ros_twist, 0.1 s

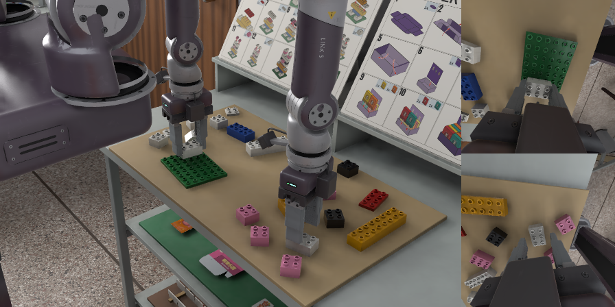R 346 -280 56, -1 0 -100, -96 -28 1, 48. L 364 85 49, 0 0 -100, -99 13 0, 46. Base. Camera -222 -811 639, 53 68 -50, 79 -62 -1

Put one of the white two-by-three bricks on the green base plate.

right_twist: {linear: {x: 0.000, y: 0.000, z: 0.000}, angular: {x: 0.00, y: 0.00, z: 0.00}}
right_gripper: {position: 0.048}
left_twist: {linear: {x: -0.007, y: 0.006, z: -0.030}, angular: {x: 0.00, y: 0.00, z: 0.00}}
left_gripper: {position: 0.037}
cmd_vel: {linear: {x: 0.000, y: 0.000}, angular: {z: 0.00}}
